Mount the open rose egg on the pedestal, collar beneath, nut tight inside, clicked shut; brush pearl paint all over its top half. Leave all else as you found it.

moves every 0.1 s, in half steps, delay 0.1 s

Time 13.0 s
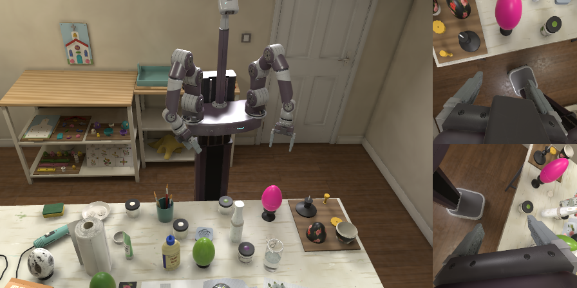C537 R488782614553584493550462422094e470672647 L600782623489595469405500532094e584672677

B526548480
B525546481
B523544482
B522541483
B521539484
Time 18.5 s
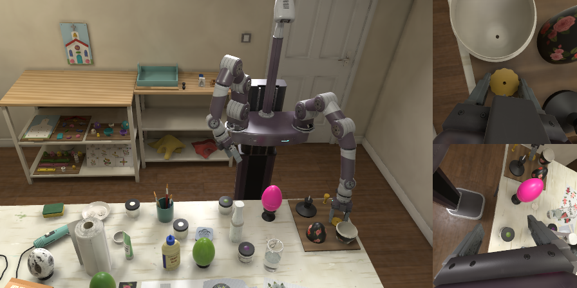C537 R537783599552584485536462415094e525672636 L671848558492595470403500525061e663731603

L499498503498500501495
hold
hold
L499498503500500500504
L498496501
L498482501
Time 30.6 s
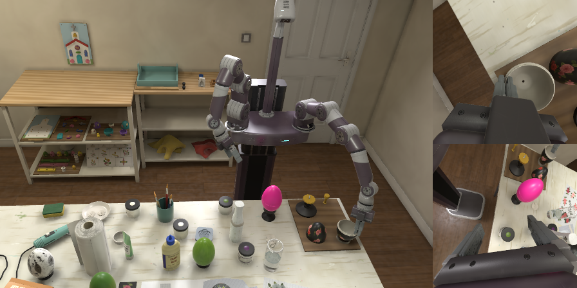C537 R537783599551584485536463415094e525672636 L683832527490593465419513557006e666733596

L445440554502524499500
Re500500500 L430444566503528501500e473416529
L426450571503530501500
L425456572501528502500
L424458574501528502500
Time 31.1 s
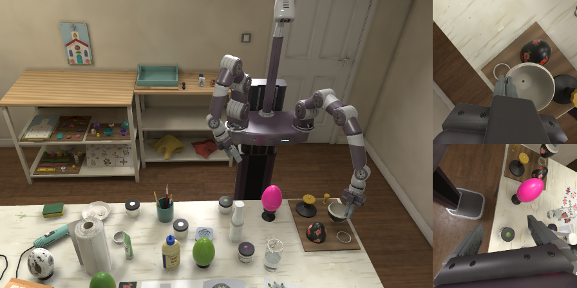C537 R537783599552584485536463415094e525672636 L669816541484593467433514573006e660712604

L424460574503528501500
L424464574503528501500
L426470573501526502500
L433476569501522502500
L446484553501518502500
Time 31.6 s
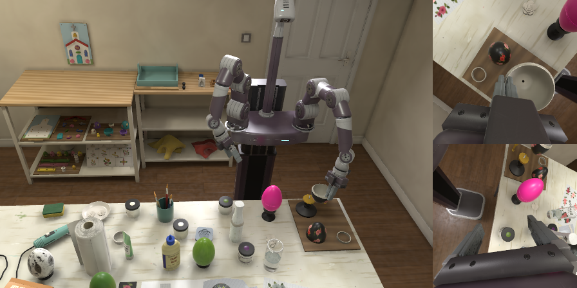C537 R537783599552584485536463415094e525672635 L649806561476593472453514587006e650697617

L466490536501512502500
L482496521
hold
L498500501500502500500
L500498500
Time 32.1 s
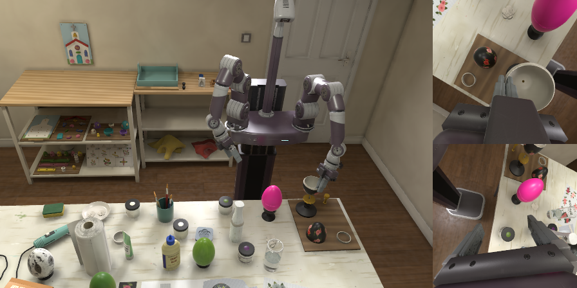C537 R537783599552584485536462415094e525672635 L641804569473593475461513591006e646693622

Re508508512
L502504503
L502510503499500498500
L503514501496500498500
L503518501495500496500
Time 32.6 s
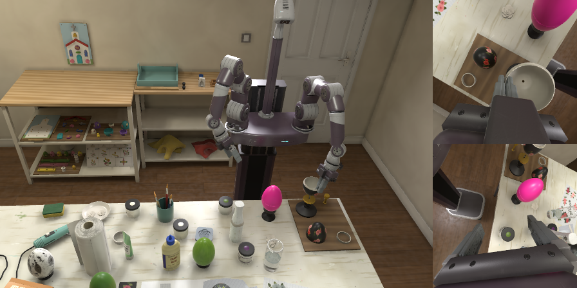C537 R537782599552584485536462415094e526673637 L641805569474593475462514591006e646695622

L501512502
hold
hold
L501502502
L501508502
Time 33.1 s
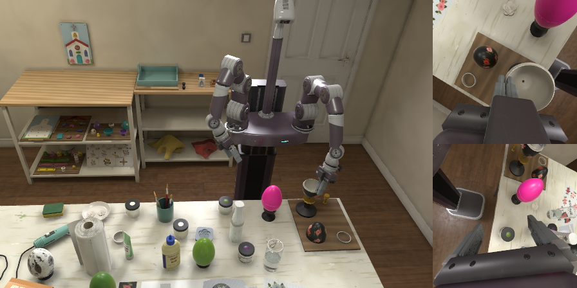C537 R537783599552584485536462415094e526673637 L641808569475593473462516591006e646696622

L501510502
L499508503
hold
L499502503
hold
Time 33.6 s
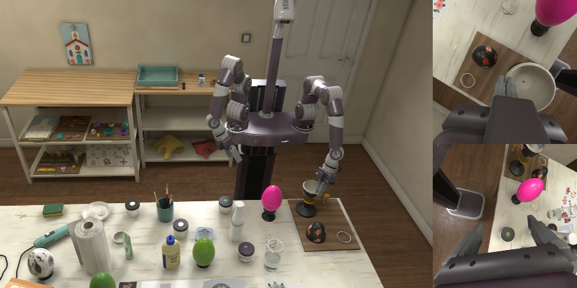C537 R537783599552584485536462415094e526673637 L641810569475593473462516591006e646698622

hold
L501502502
L504502502
L503500505
hold
L499500506500500500500
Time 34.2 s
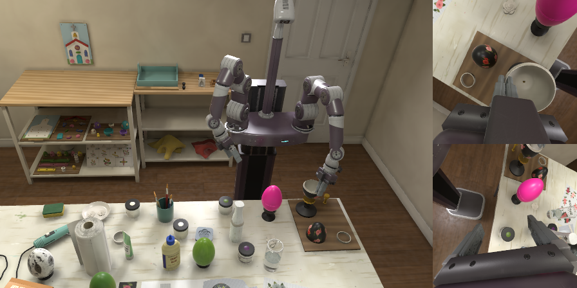C537 R537783599552584485536462415094e526673637 L641810569475593473462516591006e646698622

hold
L498500504
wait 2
L497500502
hold
L496500500
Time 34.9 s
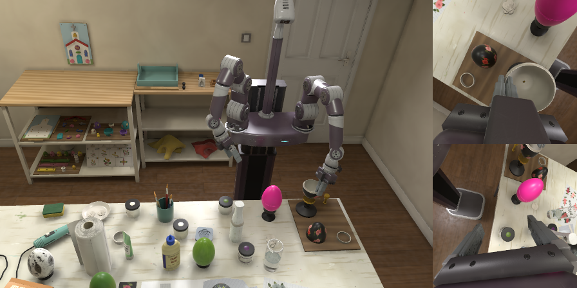C537 R537783599552584485536462415094e526673637 L641810569475593473462516591006e646698622

hold
L499500498
L499500498
L499500498
hold
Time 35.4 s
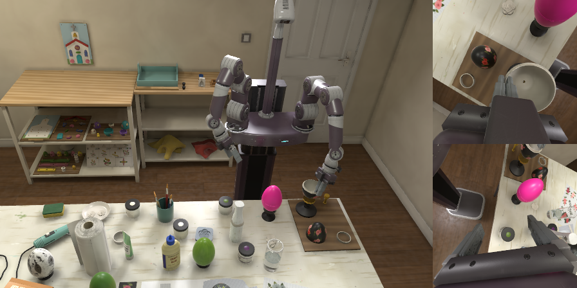C537 R537783599552584485536462415094e526673637 L640810569475593474462516591006e646698621

hold
L501500497
L502500496
L503500498
L504498500
L504498502
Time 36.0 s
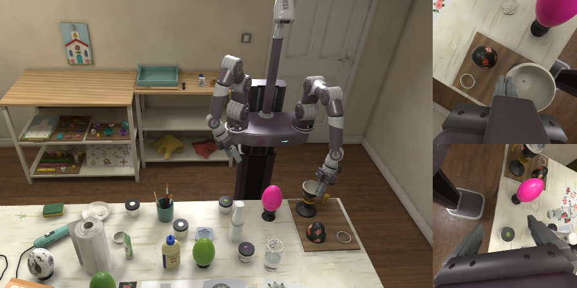C537 R537783599552584485536462415094e526673637 L641811568475593473462516591006e646699621

L504498502
hold
hold
L501504502
L499512503
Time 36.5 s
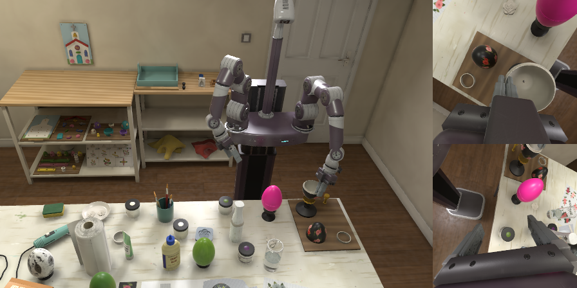C537 R537783599552584485536462415094e526673637 L641811568475593473462516591006e646699621

L499514503
L498512504
L499506503
L500502504500500500520
hold
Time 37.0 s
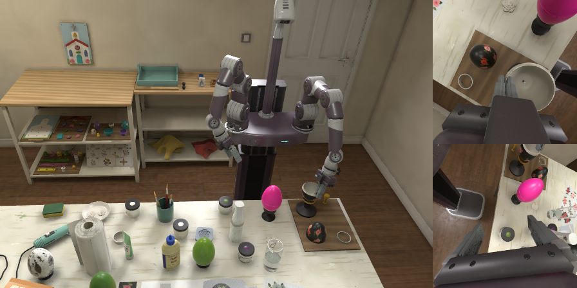C537 R537783599552584485536462415094e526673637 L641814569475593473462516591006e646701620

hold
hold
L499496503
L499482503
L502464503499502498500
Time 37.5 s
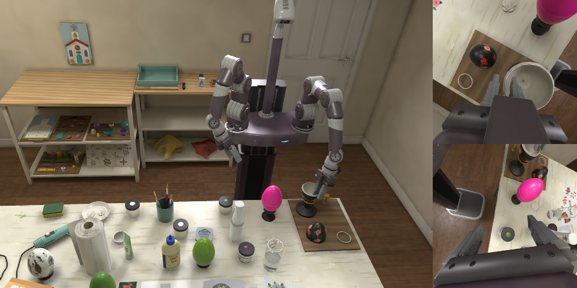C537 R537783599552584485536462415094e526673637 L641813569475593473462516591026e646701621

L513452513501514494500
L529450527505530490500
L556478547509550480500
L579516564511564469520
L578552571513570468500
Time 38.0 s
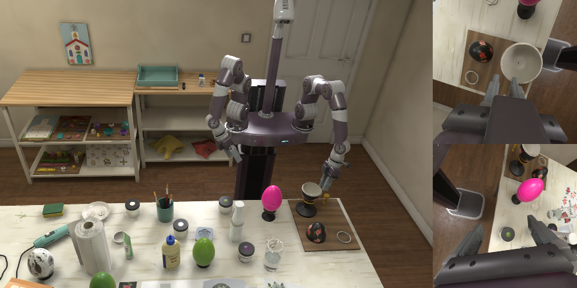C537 R537783599552584485536462415094e526673637 L650805576480596483491515598026e648692625

L568576573514572470500
L550578563510566475500
L535570551509556480500
L521552536506540487500
L511532524502524492500
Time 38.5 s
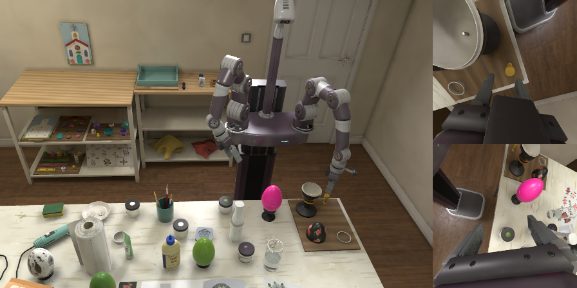C537 R537783599552584485536462415094e526673637 L664823592497600499550502586046e654701620

L506514513501512494500
hold
hold
hold
L499514503
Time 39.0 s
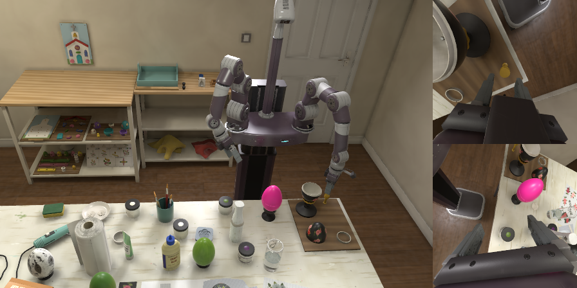C537 R537783599552584485536462415094e526673637 L665826594500600500557500582046e655704618

L498528504498498501500
L499538503
L501542502
L500538500
L499530503
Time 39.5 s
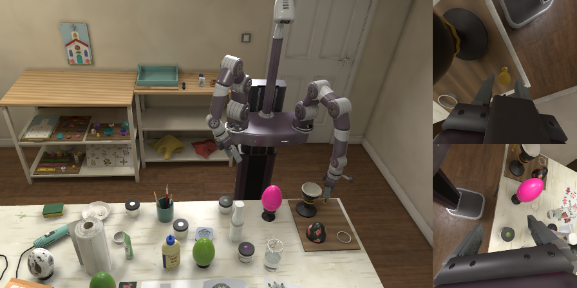C537 R537783599552584485536462415094e526673637 L665835594499600500557501582046e657710615

L499516503
L499504503499500498460
L499498503500500500460
L500498500500500500473
L500498500
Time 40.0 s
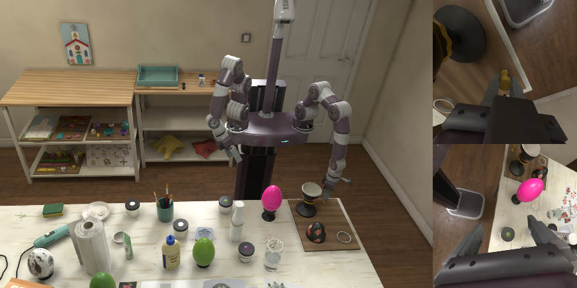C537 R537783599552584485536462415094e526673637 L665839595499600500557501582026e657714613

L501496502
L499482503500498500500
L498468501500492500500
L497464502500474500500
L496464500500454500500
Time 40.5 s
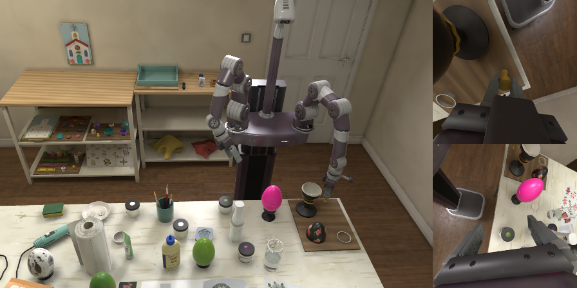C537 R537783599552584485536462415094e526673637 L665834594500600500552500585026e657711615

L493460497500434500500
L492454495501418502500
L490450495501404502500
L487448494500396500500
L485450495498392501500
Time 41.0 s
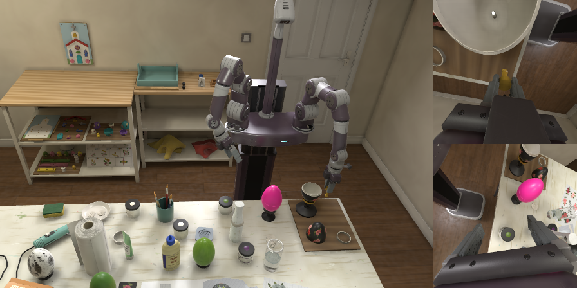C537 R537783599552584485536462415094e526673637 L663822593500600500479500598026e653701619

L487450494499392503500
L486452493499392503500
L486454493499390503500
L484458494499390503500
L483458492501390502500
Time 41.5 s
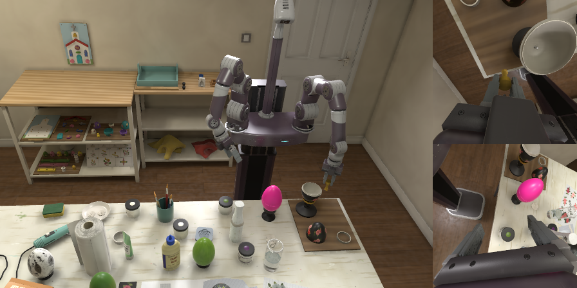C537 R537783599552584485536462415094e526673637 L659809591501600499405501531026e648692624

L481460493501392502500
L481462493499392503500
L480464491499390503500
L477468491501390502500
L475472490500392500500
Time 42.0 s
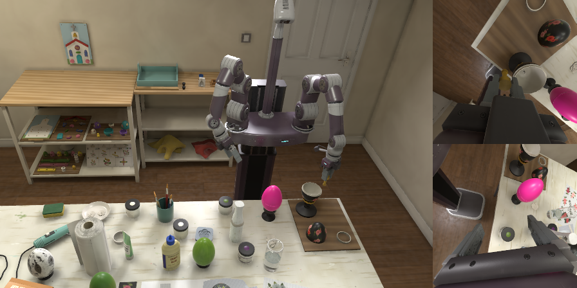C537 R537783599552584485536462415094e526673637 L654799588501600500425501433026e644686629

L474476488498392501500
L472482489499390503500
L469486489499390503500
L466492488499390503500
L465496487498392501500
